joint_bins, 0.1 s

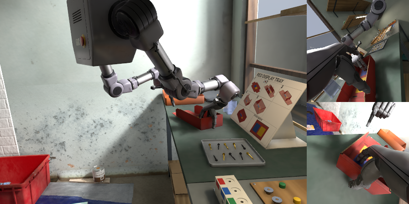R joints 34 -14 56 27 -93 -79, 519 -35 17, -14 2 -99, -1 100 2, 69, tips 15 4 124, 24 89 125, 5 88 124, -11 40 66, -27 38 59. L joints 14 17 91 88 -88 -73, 478 154 120, 7 -57 -82, -9 81 -58, 72, tips 15 12 123, 26 -106 124, 5 -44 75, -11 -40 70, -27 -37 64. Torso joints 451. Base. Camera -312 -893 450, 49 84 -25, 85 -52 -5

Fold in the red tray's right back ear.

128 128 128 128 128 128 202 128 128 128 128 128 128 128 128 128 128 128 128 128 128 128 128 128 128 128 128 128 191 128 128 128 128 128 128 128 128 128 128 128 128 128 128 128 128 128 128 128
